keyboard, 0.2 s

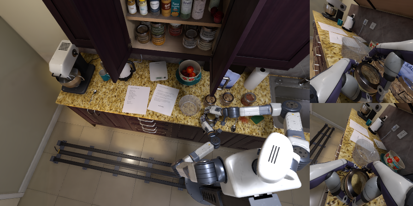R 374 1300 475, 0 100 0, -81 0 59, 96, tips 15 -12 123, 21 106 124, 4 106 125, -13 107 122, -28 104 102. L 368 1334 464, 47 43 77, 85 0 -52, 86, tips 15 3 124, 20 -98 125, 3 -97 125, -13 -94 122, -27 -94 108. Base. Camera 1389, -6 91 42, 100 6 0

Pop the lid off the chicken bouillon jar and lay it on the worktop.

R> x3 thumb 0 5 1 index 0 -5 1 middle 0 -5 0 ring 0 -5 0 little 0 -3 2 L> x15
